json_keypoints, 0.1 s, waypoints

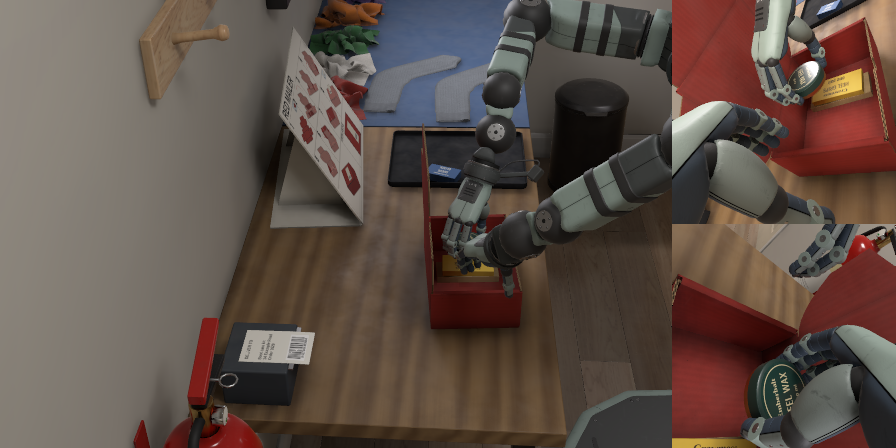R 486 39 113, 0 -1 -100, 57 82 -1, 53, tips 13 8 104, 18 72 106, 3 74 105, -11 71 103. L 465 181 150, -10 -16 -98, -57 82 -7, 69, tips 12 2 105, 17 -80 106, 3 -80 105, -10 -81 102. Base. Camera 634 1405 1105, 5 -82 -57, -100 -3 -5
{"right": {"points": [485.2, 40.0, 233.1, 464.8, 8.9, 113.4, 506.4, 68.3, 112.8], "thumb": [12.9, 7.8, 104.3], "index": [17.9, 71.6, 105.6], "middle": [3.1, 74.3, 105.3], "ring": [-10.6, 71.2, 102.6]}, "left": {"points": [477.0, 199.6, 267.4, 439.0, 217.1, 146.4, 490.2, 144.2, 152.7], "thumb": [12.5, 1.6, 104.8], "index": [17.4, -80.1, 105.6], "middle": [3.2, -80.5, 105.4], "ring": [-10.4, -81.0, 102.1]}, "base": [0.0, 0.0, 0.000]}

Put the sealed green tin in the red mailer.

{"right": {"points": [484.3, 65.9, 230.2, 468.4, 41.0, 110.4, 501.7, 88.4, 110.1], "thumb": [13.4, 21.8, 103.8], "index": [17.6, 65.6, 105.5], "middle": [3.4, 67.7, 104.7], "ring": [-10.4, 70.8, 102.5]}, "left": {"points": [476.8, 199.9, 267.3, 438.8, 218.2, 146.2, 490.4, 144.4, 152.6], "thumb": [12.5, 2.2, 105.2], "index": [17.4, -80.3, 105.6], "middle": [3.2, -80.5, 105.5], "ring": [-10.4, -80.5, 102.3]}, "base": [0.2, 0.0, 0.000]}
